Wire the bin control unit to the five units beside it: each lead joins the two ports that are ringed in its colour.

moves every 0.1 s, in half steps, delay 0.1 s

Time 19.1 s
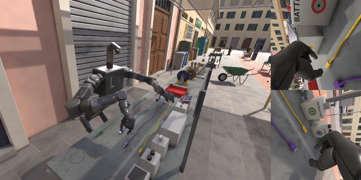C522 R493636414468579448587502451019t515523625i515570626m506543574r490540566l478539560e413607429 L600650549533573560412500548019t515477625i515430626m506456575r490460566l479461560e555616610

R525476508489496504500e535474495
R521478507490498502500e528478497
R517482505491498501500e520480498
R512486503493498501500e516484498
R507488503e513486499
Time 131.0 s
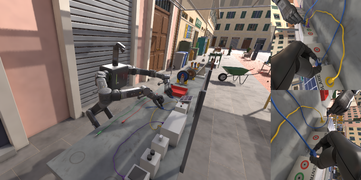C522 R561635488556575465553500585006t516531624i516560626m507545562r490543556l478542551e449601458 L597635545556575464553501585005t515467624i515438625m507455562r490457556l478458551e561606653

B500451500
B500445500
B500442500
B500437500
B500433500
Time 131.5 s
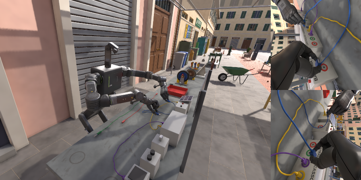C522 R545635463556575465553500585006t516531624i516560626m507545562r490543556l478542551e434601433 L581635520556575464553501585005t515467624i515438625m507455562r490457556l478458551e545606628

B500432500
B500430500
B500429500
B500429500
B500433500
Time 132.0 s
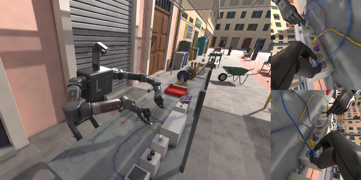C522 R525635431556575465553500585006t516531624i516560626m507545562r490543556l478542551e414601402 L561635488556575465553500585005t515467624i515438625m507455562r490457556l478458551e524606598

B500435500
B501439500
B500444500
B500449500
B500456500
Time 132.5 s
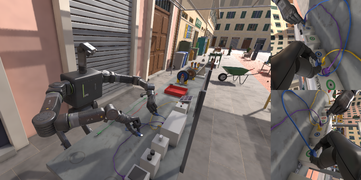C522 R508635404556575465553500585006t516531624i516560626m507545562r490543556l478542551e397601375 L544635461556575465553500585005t515467624i515438625m507455562r490457556l478458551e507606571

B500462499
B500468500
B500476500
Rt499507498i501492497 B500485500
B500493500
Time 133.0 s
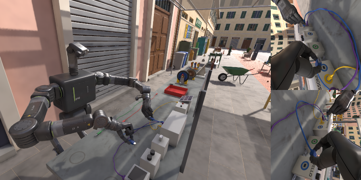C522 R499635391556575465553500585006t516531624i516560626m507545562r490543556l478542551e389601363 L535635448556575465553500585005t515467624i515438625m507455562r490457556l478458551e499606558

hold
hold
hold
hold
hold
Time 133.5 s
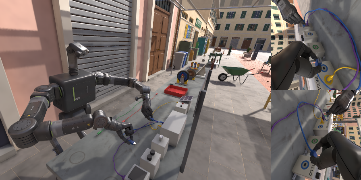C522 R500635392556575465553500585006t515531624i516560625m507545562r490543556l478542551e389601362 L536635449556575465553500585005t515467624i515438625m507455562r490457556l478458551e499606558

R515522480 L513520480
R534544462 L532544461
R539556456 L539556456
R534546462 L533546464
R522536475t501508498i501493498 L524534475501498498500t500493498i501508498
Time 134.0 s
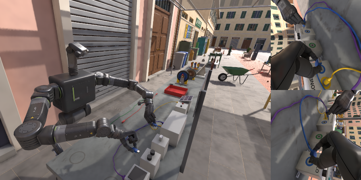C522 R506644385556575465553500585006t515531624i516560625m507545562r490543556l478542551e392605364 L542644442556575465553500585005t515467624i515438625m507455562r490457556l478458551e500610550

R515526485 L517526486
R508514492 L509514493
Lt500492498i502510497
Lt500493498i502509497
Li502510497
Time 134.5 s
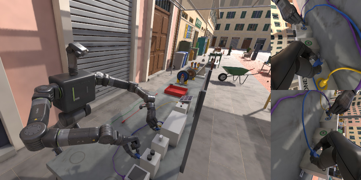C522 R509649382556575465553500585006t515532624i516560625m507545562r490543556l478542551e395609366 L545649439556575465553500585005t515466624i516438625m507455562r490457556l478458551e501613545

Li501508497
R500498500501500498500
R502502501503500499500
R504502500503500499500 Li501508498
R506500501
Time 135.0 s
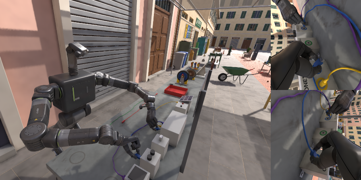C522 R510650382556575466553499585006t515532624i516560625m507545562r490543556l478542551e395609367 L545649439557575465552500585005t515467624i516438625m507455562r490457556l478458551e501613545

R506498496
R508498492
R508496492
Rt501510497i501491497
Rt500508498i501493498
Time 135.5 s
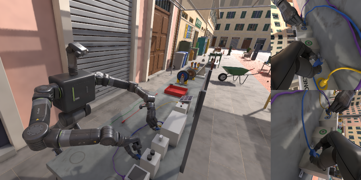C522 R512650381557575466553498585006t516532624i516560625m507545562r490543556l478542551e397610367 L545649439557575465552500585005t515466624i516438625m507455562r490457556l478458551e501612545

Rt500508498i501492498
Rt500510497i502490497
Rt500514496i502485495m500500501
R502498494t501524491i504476490r500500501
R507498490t502532486i506468484
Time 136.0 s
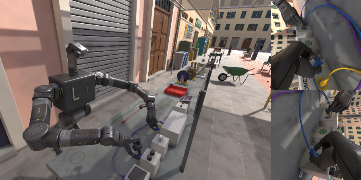C522 R512650381557575466553498585005t517533624i516560625m507545563r490543556l478542551e397610367 L545649439557575465552500585005t515466624i516438625m507455562r490457556l478458551e501613545

R510498487t502533484i506467482r499500500
R512498488r500500499
R511498485
R512498483m500500499
R511498481
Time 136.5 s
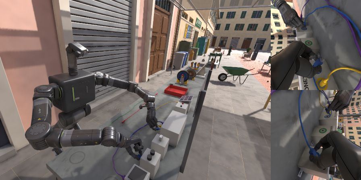C522 R514649379556576467552498585003t518535623i516560625m507545563r490543556l478542551e399610369 L545649439557575465552500585005t515466624i516438625m507455562r490457556l478458551e501613545

R512500477t500530486
R514502473t501530486
R517502470
hold
hold
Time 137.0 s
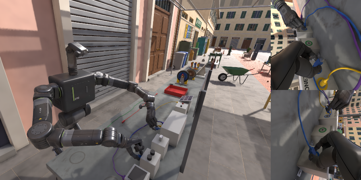C522 R514649379556576467552498586003t522536623i516561626m507545562r490543556l478542551e401610369 L545648439557575465552500585005t515467624i516438625m507455562r490457556l478458551e501613545

hold
R512502472499498497500t499534482i508460477
R513502471499494497500t499536481i508459475
R515502470499494497500
R515502470
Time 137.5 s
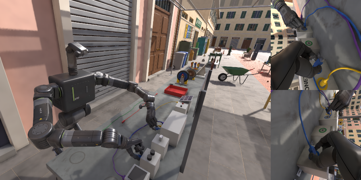C522 R514649378558576470548498588000t524540621i516564626m507545562r490543556l478542551e401611370 L545648439557575465552500585005t515467624i516438625m507455562r490457556l478458551e501613545

R516502472497500497500t498531482
R518502473
hold
Rt496527485
R516504478
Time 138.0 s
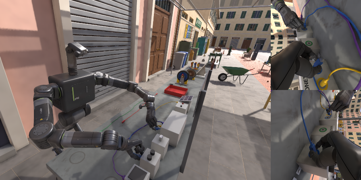C522 R515649376558576471546499589000t526544619i515568626m507545562r490543556l478542551e402611370 L545648439557575465552500585005t515467624i516438625m507455562r490457556l478458551e501613545

hold
hold
R505500489t495522489i508456479e495492496
R496498500t496515494i505467488e485492489
R496498500t499506498i502488498e487494490
R498498499501504498500t502501499i501501500
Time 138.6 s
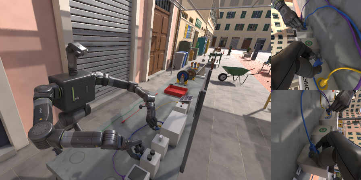C522 R514649377559575470546499589000t524541621i515566626m507545562r490543556l478542551e400610369 L545649439556575465552500585005t515466624i516438625m507455562r490457556l478458551e501613545

R499498497t502501499i501503500
Rt501500499
Rt500499499i500502499
Rt498493501i500504499m500500502r500499501l500499501
Rt493487503i499502499m500499506r500500503l500499504 Lt499494498i501509497
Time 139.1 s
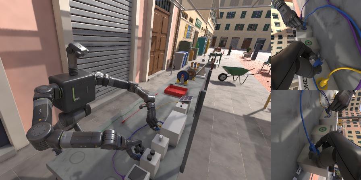C522 R515649377559575470548498588003t526540620i516571626m507545562r490543556l478542551e400610369 L545649439556575465552500585005t515466624i516438625m507455562r490457556l478458551e501613545

Rt491487504i499499500m499499509r500499504l500499503
Ri500497500m499499507r500497505l501499506
Rt496496502i500497500m500500505r500497504
Rt498498501r500498504l501499504
Rm500500502r500500502
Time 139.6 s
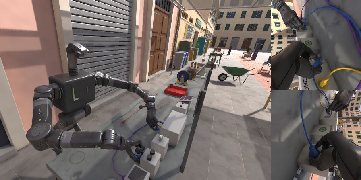C522 R514649377559575470548498588017t516525624i515570626m507543573r490539563l479539558e400610369 L545649439557575465552500585005t515467624i516439625m507455562r490457556l478458551e501613545

Rt499499500r500500502
R494500504496500494500m500500501
R486502513489504484500r500501501
R479506519485506478500r500501501
R474506524483506473500
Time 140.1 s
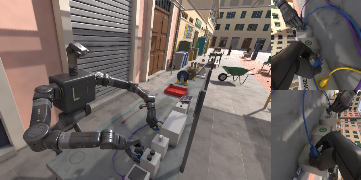C522 R513650379564568464550500587017t515524625i515570626m507543574r490540565l479539559e395611367 L545649439556575465553500585005t515467624i516439625m507455562r490457556l478458551e501613545

R476506525483506473500
R477508527485504474500
R482504521487504479500
hold
hold
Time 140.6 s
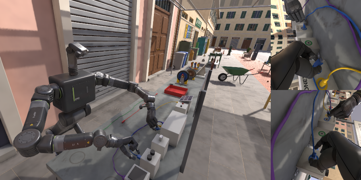C522 R508651383573550454553500585017t515524625i515570626m507543574r490540566l479539559e386618366 L545649439556575465552500585005t515467624i516439625m507455562r490457556l478458551e501613545

hold
Rt500505500i500494500
hold
Rt499505500i500494500
Rt500505500i501494500
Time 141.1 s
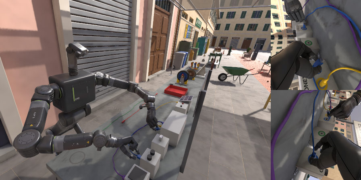C522 R509651383573550454553500585010t515529625i515564626m507543574r490540566l479539559e386618365 L545649439556575465552500585005t515467624i516439625m507455562r490457556l478458551e501613545

Rt500504500i501494500
Rt500505500i501494500
Rt500505500i501494500
Rt500505500i501494500
Rt500505500i500497500
